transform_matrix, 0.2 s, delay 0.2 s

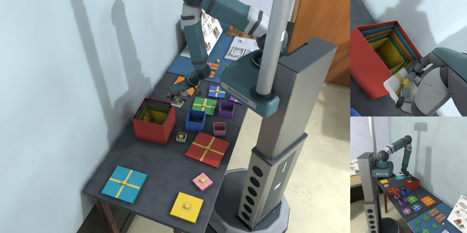R 377 225 182, 11 -6 -99, 73 68 5, 6, tips 18 32 106, 19 61 108, 7 45 63. Base. Camera -520 913 1213, 56 -42 -71, -63 -78 -4
matrix: -0.668 0.735 0.114 0.377 0.734 0.677 -0.057 0.225 -0.119 0.045 -0.992 0.182; gripper: 0.006; thumb: 0.018 0.032 0.106; index: 0.019 0.061 0.108; middle: 0.007 0.045 0.063
base: 0.000 0.000 0.000

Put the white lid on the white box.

matrix: -0.794 0.594 0.129 0.312 0.594 0.803 -0.039 0.265 -0.126 0.046 -0.991 0.115; gripper: 0.000; thumb: 0.017 0.034 0.105; index: 0.019 0.056 0.106
